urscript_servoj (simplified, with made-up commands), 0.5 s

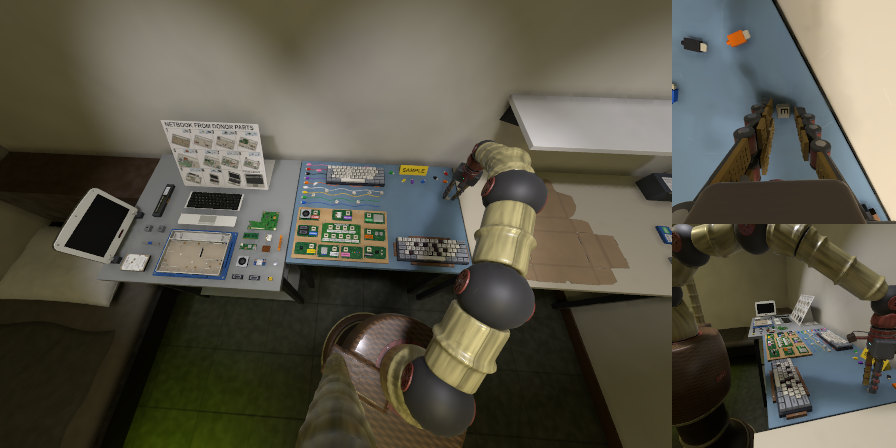R joints -1 55 21 48 0 55 6, 811 14 34, 0 0 -100, -9 -100 0, 26. Torso joints 249. Base. Camera 38 221 919, 39 21 -90, 46 -89 0
servoj([-0.0166, 0.9632, 0.3731, 0.8430, 0.0008, 0.9552, 0.1057])
rq_move(205)
set_torso([0.249])
set_base([0.000, 0.000, 0.0000])

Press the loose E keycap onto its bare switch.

servoj([-0.0152, 0.9754, 0.3743, 0.8375, 0.0077, 0.9482, 0.1007])
rq_move(234)
